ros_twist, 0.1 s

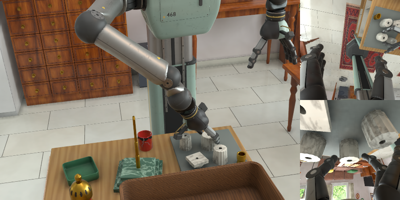R 459 -28 58, -23 49 -84, -91 -42 1, 62, tips 0 -42 145, 23 103 129, 0 38 146, -23 103 129. L 438 209 298, 0 0 -100, 0 -100 0, 126, tips 0 76 145, 23 -74 147, 0 -74 147, -23 -74 147. Base. Camera 1589 -451 849, -87 17 -47, 23 97 -6

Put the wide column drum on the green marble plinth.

right_twist: {linear: {x: -0.005, y: 0.009, z: -0.016}, angular: {x: 0.00, y: 0.00, z: 0.00}}
right_gripper: {position: 0.053}
right_thumb: {thumb_x: 0.000, thumb_y: 0.014, thumb_z: 0.000}
right_index: {index_x: 0.000, index_y: 0.000, index_z: 0.000}
right_middle: {middle_x: 0.000, middle_y: -0.015, middle_z: 0.000}
right_ring: {ring_x: 0.000, ring_y: 0.000, ring_z: 0.000}
left_twist: {linear: {x: 0.000, y: 0.000, z: 0.000}, angular: {x: 0.00, y: 0.00, z: 0.00}}
left_gripper: {position: 0.126}
left_thumb: {thumb_x: 0.000, thumb_y: 0.000, thumb_z: 0.000}
left_index: {index_x: 0.000, index_y: 0.000, index_z: 0.000}
left_middle: {middle_x: 0.000, middle_y: 0.000, middle_z: 0.000}
left_ring: {ring_x: 0.000, ring_y: 0.000, ring_z: 0.000}
cmd_vel: {linear: {x: 0.000, y: 0.000}, angular: {z: 0.00}}
